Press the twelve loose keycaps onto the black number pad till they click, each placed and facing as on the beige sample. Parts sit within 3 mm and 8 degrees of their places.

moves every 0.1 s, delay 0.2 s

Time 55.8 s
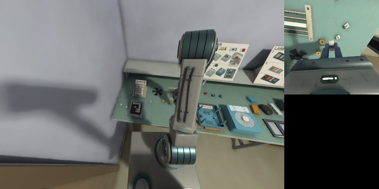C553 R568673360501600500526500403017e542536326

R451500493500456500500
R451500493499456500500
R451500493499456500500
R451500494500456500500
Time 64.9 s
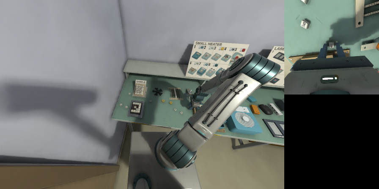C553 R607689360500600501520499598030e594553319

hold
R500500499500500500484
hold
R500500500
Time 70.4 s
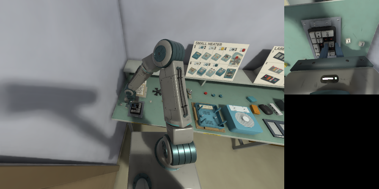C553 R479681356500600500401500512023e526549338

R500498500
R500496500500500500477
hold
hold
hold
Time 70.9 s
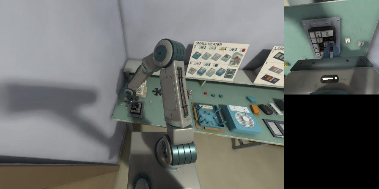C553 R479680356500600500401500512000e526549338

hold
R500502500
R500505500
R500508500
R500508500
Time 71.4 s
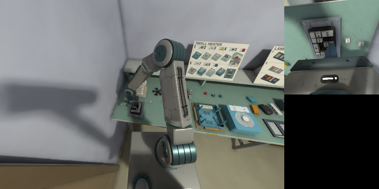C553 R479681356500600500401500512000e525549338

R500509500
hold
hold
R499502500500500500510
R495496501500501500540
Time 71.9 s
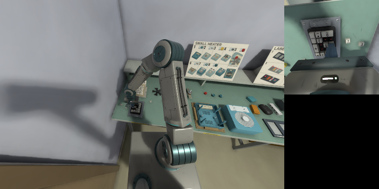C553 R479681356500600500401500512000e525549339

R485489505500502500536
R476483508500502500540
R466487512500503500536
R460495514500504500512
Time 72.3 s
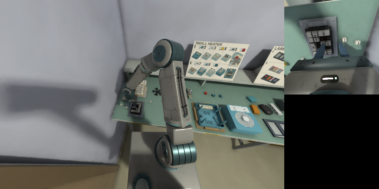C553 R475678357500600500401500514060e525549338

R463505512500503500500
R471512509500503500500
R483513506
R492510504
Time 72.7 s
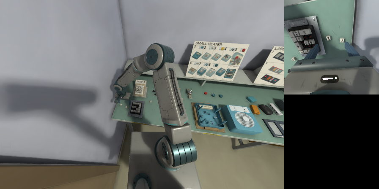C553 R459677362500600500402500519088e518554340

R497505501
R499502500
hold
hold
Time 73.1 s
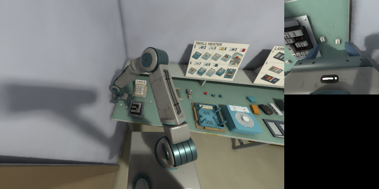C553 R456681363500600500402500520088e513558343

hold
R501508500500500500492
R501516500500499500500
R500519500
R500516501
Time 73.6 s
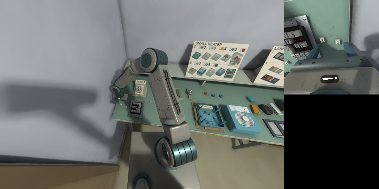C553 R456684363500600500402500520080e513559343

R500510500
R500504500
hold
hold
